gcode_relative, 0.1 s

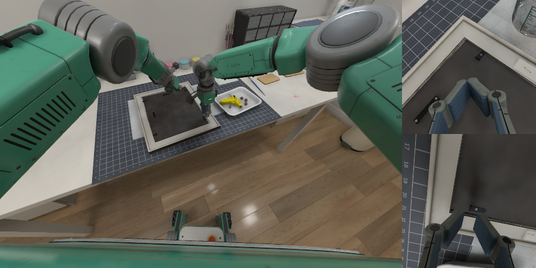R 586 -4 829, -1 -1 -100, 89 45 -1, 16. L 782 155 827, 62 -15 -77, -23 -97 0, 0. Base. Camera 120 2 1279, 60 2 -80, 3 -100 0

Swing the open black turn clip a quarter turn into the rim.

T1 G91 G1 X-0.3 Y0.6 Z-7.4
T2 G91 G1 X0.2 Y0.5 Z-6.9 A0.0 B-0.2 C0.2 S0.0
